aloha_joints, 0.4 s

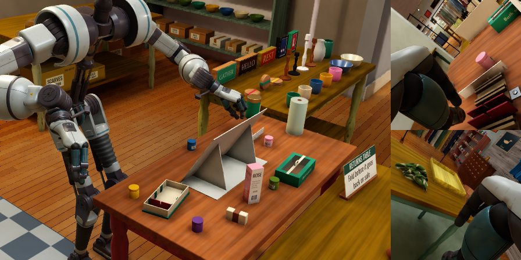R joints -12 77 32 121 34 -62 54, 614 -608 253, 27 -21 -94, 88 -35 33, 30, tips 21 23 153, 22 93 155, 8 54 93. L joints 2 59 -6 135 -5 -71 55, 544 431 82, 30 34 -89, -91 -17 -37, 0, tips 22 -46 153, 24 -70 155, 9 -54 93. Torso joints 509. Base. Camera 1599 -1420 1039, -52 73 -44, 80 60 6
[0.041, 1.022, -0.107, 2.353, -0.091, -1.247, 0.968, 0.00, 0.022, -0.046, 0.153, 0.024, -0.070, 0.155, 0.009, -0.054, 0.093, -0.203, 1.339, 0.554, 2.108, 0.588, -1.086, 0.943, 0.25, 0.021, 0.023, 0.153, 0.022, 0.093, 0.155, 0.008, 0.054, 0.093, 0.509, 0.000, 0.000, 0.000]

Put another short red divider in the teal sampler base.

[0.028, 0.995, -0.129, 2.319, -0.142, -1.217, 0.982, 0.00, 0.022, -0.045, 0.153, 0.024, -0.070, 0.155, 0.009, -0.054, 0.094, -0.203, 1.339, 0.555, 2.108, 0.587, -1.087, 0.943, 0.25, 0.021, 0.022, 0.153, 0.022, 0.093, 0.155, 0.009, 0.054, 0.093, 0.509, 0.000, 0.000, 0.000]
